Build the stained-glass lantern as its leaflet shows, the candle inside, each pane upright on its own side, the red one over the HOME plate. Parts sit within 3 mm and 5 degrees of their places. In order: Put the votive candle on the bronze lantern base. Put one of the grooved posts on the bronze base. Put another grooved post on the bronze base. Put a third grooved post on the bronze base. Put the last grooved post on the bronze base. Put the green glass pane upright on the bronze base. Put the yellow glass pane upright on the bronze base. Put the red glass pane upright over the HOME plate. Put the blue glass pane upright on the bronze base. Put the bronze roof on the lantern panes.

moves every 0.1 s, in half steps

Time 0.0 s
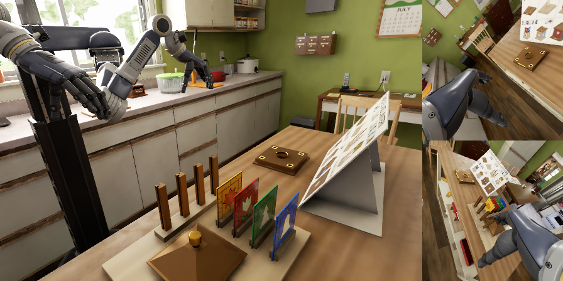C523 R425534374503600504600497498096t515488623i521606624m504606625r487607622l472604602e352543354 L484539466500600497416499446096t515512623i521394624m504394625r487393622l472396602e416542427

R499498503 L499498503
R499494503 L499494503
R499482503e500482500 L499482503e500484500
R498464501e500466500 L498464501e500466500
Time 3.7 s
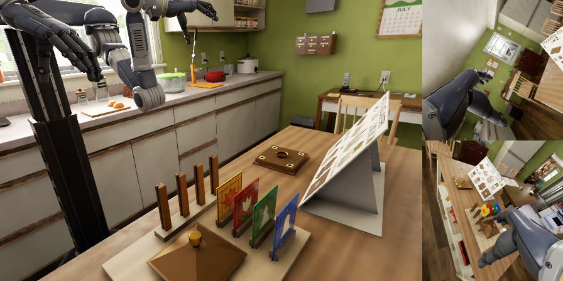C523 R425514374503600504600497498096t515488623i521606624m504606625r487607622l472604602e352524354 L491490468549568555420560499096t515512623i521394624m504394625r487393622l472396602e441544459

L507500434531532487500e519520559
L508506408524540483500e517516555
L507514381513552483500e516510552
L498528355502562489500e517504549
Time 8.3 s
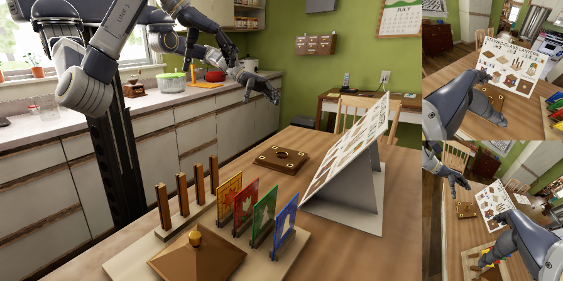C523 R501514413503600504599497516096t515488623i521606624m504606625r487607622l472604602e427524378 L546552467502566425400502498096t515512623i521394624m504394625r487393622l472396602e494516578

B529551524
B526545522
B522538519
B517530515
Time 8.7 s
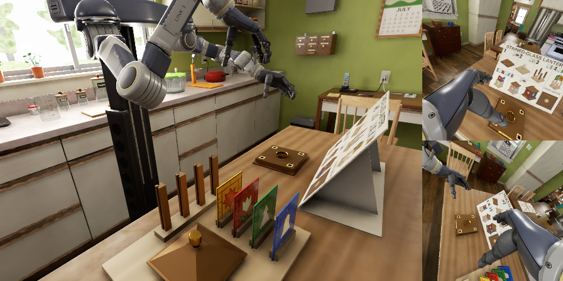C523 R525514430502600504597497522096t515488623i521606624m504606625r487607622l472604602e455524391 L567553486507566425400502492096t515512623i521394624m504394625r487393622l472396602e508516595

B513522510
B508513506
hold
hold
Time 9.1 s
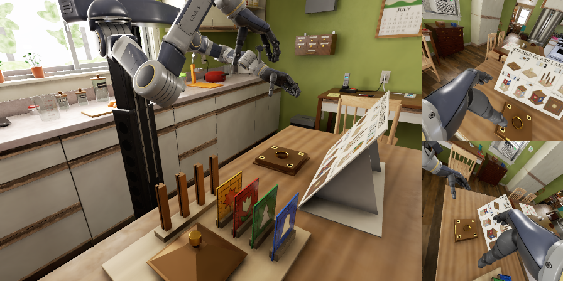C523 R530514434502600504597497524096t515488623i521606624m504606625r487607622l472604602e464524395 L571552491508566425400502491096t515512623i521394624m504394625r487393622l472396602e513516600

hold
hold
hold
L502500502
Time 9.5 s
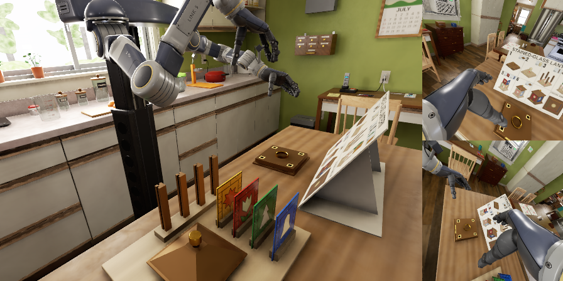C523 R530514433502600504597497524096t515488623i521606624m504606625r487607622l472604602e464524395 L571552491508566425400502491096t515512623i521394624m504394625r487393622l472396602e513516600

E488503
E462508
R494498497 L494498499 E429515
E401521
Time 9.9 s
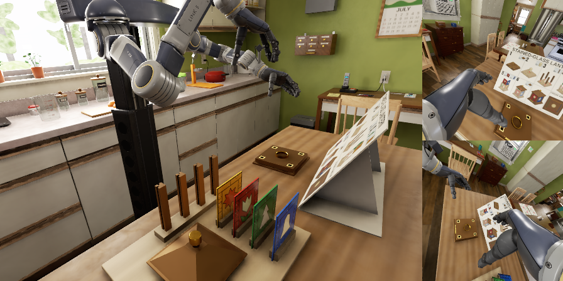C523 R530514433502600504597497524096t515488623i521606624m504606625r487607622l472604602e464523395 L571552491508566425400502491096t515512623i521394624m504394625r487393622l472396602e513516600

E388524
E394523
E419517
hold
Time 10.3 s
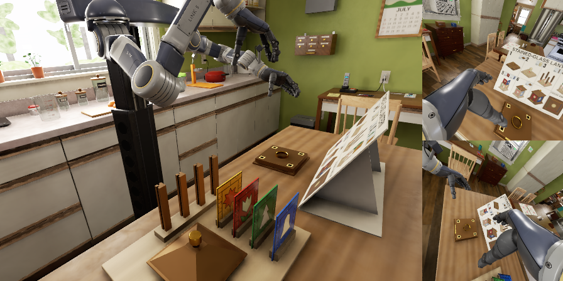C523 R530514433502600504597497524096t515488623i521606624m504606625r487607622l472604602e464524395 L571552490508566425400502491096t515512623i521394624m504394625r487393622l472396602e513516600

hold
hold
hold
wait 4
Ri498500500m500487500r500495501
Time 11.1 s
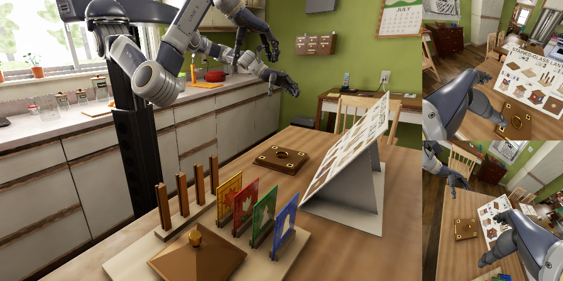C523 R530514433502600504597497524096t515488623i521606624m504606625r487607622l472604602e464524395 L571552490508566425400502491096t515512623i521394624m504394625r487393622l472396602e513516600

Ri496500500m500461491r500472499l501485506
Ri495500500m501443468r501440477l505454502
Rm502452453r502441452l507436478
Ri498500500m502476459r504464447l506451454
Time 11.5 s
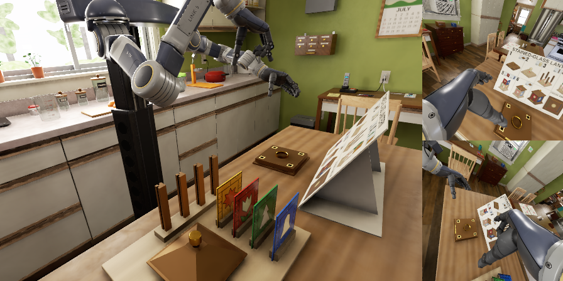C523 R530514433502600504597497524072t515488623i516604624m505546588r490543589l477547595e464524395 L571552490508566425400502491096t515512623i521394624m504394625r487393622l472396602e513516600

Rm501494478r502491466l504479458
Rl501499476
Rl501501495
R493502493t500506501i499494501r500500499l501501497 L497500500t500494501i500506501m500507500r500507500l500505503
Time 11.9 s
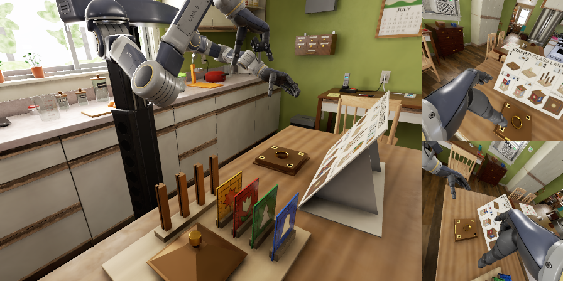C523 R530514433502600504597497524072t515488623i516605624m506544575r490540567l479538562e464524395 L571552490508566425400502491096t515512623i521394624m504394625r487393622l472396602e513516600

R490512474500502500500t500512501i499489501 L499508501500502500500t500489501i500512501m500512500r500512500l500509505
R484524450503506500500t500512501i500488501 L500514500t500489501i500513501m500512500r500512500
R478536428508516500500t500513500i500487500 L500514500500504500500t500487500i500512500m500512500r500512500l501510504
R476544417513524502500t500512500i500487500 L500514500501504499500t500488500i500511500m500512500r500512500l501510503
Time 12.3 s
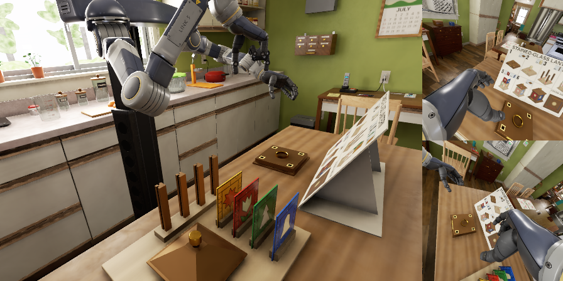C523 R527521421502600508599496515049t515503624i515589625m506544575r490540566l479539560e457529393 L572555491507566425400502493073t515497624i521410626m504409625r488409622l472407608e512517600

R476544419515528502500t500507501i500493501m500500499r500500499l500500499 L501516501503504500500t500488500i500511500m500512500r500512500l500509502
R479540425515532502500t500503500i500498500 L503520503503506500500t500487500i500511500m500512500r500512500l500513501
R478540428515534502500t500505500i500494500 L504524504503508500500t500489500i500512500m500512500r500512500l500512500
R480542430516532499500t500516498i501483498m500500497r500501498l500500498 L504528504503510500500t500490500i500512500m500512500r500512500l500511500
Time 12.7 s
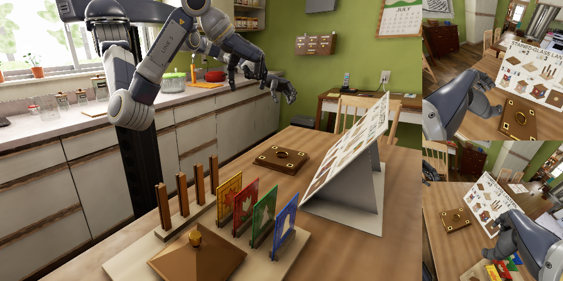C523 R522530405504598520600497491037t515510625i515581625m506544574r490540565l479539559e446539394 L572560491503568426400502498043t515483624i521425626m504424625r488424622l473423609e513516600

R480542430517532498500t500499500i500499500m500500501r500500501l501500500e453536507 L505530503503510500500t500491500i500513500m500512500r500512500l500511500
R478542428516532497500t500498500m500500501r500500501l500500501 L505530503503510500500t500491500i500511500m500511500r500511500l500511500
R477544429516534497500 L505528503503510500500t500490500i500506500m500505500r500505500l500505500
R477544429516534497500 L505530503503512500500t500500499m500501500r500504500l500504500
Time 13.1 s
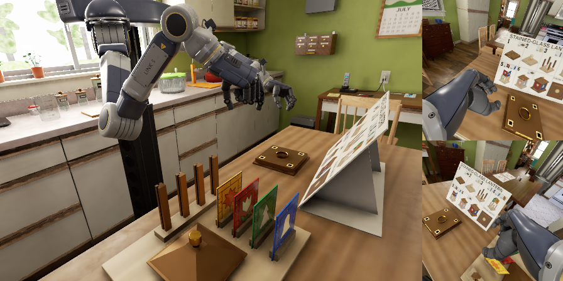C523 R518539390513594530594498466037t515511624i515582625m506544574r490540566l478539560e436547397 L574567492497569428400502506021t515472625i521437626m504435625r488435622l472433609e515513599

R478544431514532495500 L507532505503512500500t501492498i500506498m500503499
R478544431513532494500 L507530505503510500500t500497500i500501500m500503500
R478542431515532492500 L507530505504510502500t500492499i500504499m500502499
R477542429515534492500 L507530505506512500500t501486496i500507498m500503499
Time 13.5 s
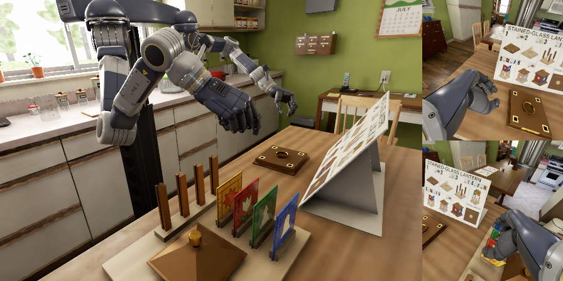C523 R514549375526590536583498444037t515511624i515582625m506544574r490540566l478539560e430554402 L576574493490571430401501515013t515467623i521440625m504438625r488437622l472435609e520508596

R478542431513534491500 L503528503504510499500t500501500i500499500m500501500
R478542431512534489500 L501526501503508500500t500499500i499500500m500502500
R475542431512532489500e480516520 L501526501503508500500t499508503i500494502m500499501
R475542431511532488500e482512516 L503524503503508500500
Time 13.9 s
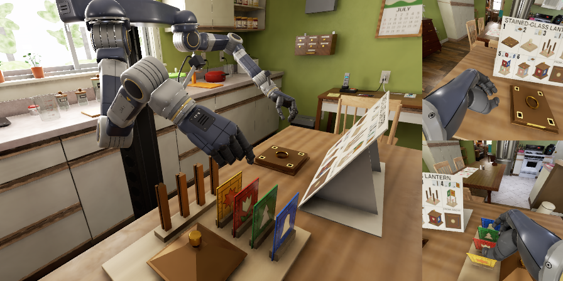C523 R510558359542583536567499426037t515511624i515582625m506544574r490540566l478539560e426558407 L576581493485573433402500521012t515466624i521439625m504439625r488437622l472435609e525504592

R478540431509534486500 L503522503501508499500
R478540431509534486500 L503518503501506499500m500499500
R478538431509534486500 L499516501
R478538431508534485500 L499512501500502500500
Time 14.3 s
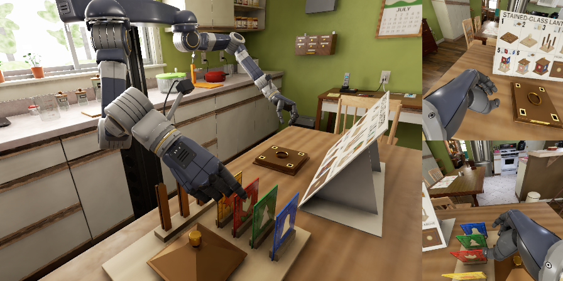C523 R507567343559576530546499411037t515511624i515582625m506544574r490540566l478539560e424560410 L577585493483573434403500525016t515469624i521438626m504438625r488437622l472435609e527504589

R477536432506532486500 L499510501
R477536432506532486500 L499506501
R478536431505534485500 L499506501501502501500
R480538430504534483500
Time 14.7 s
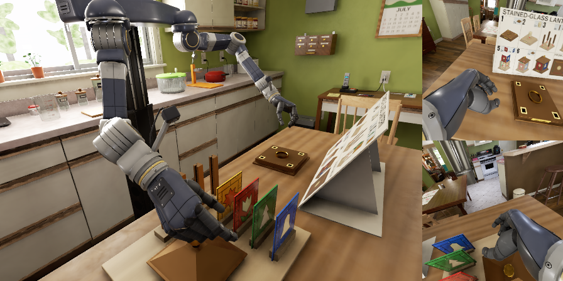C523 R502575327572567517523500403037t515511624i515582625m506544574r490540566l478539560e424561412 L577587494482573435404500527016t515469624i521438626m504438625r488437622l472435609e528504588

R480538430502534485500
R480538430502532485500 L497500500
R478542428501526486500
R482542435499520490500
